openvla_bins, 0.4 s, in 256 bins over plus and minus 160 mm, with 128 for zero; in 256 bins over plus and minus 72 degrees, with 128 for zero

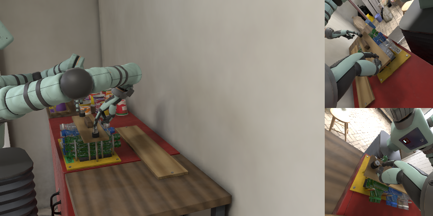R -189 65 1251, 15 96 24, -99 15 0, 0, tips 27 65 80, 23 97 99, 5 34 54. L -379 -8 1543, -3 93 37, -37 -36 86, 0, tips 27 -65 80, 28 -98 99, 5 -34 54. Base. Camera 506, -2 -97 -25

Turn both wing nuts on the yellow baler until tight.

125 127 128 128 128 128 2 128 128 128 129 127 128 128 128 128 129 128 124 128 128 128 0 128 128 128 126 131 128 128 128 128 128 128 128
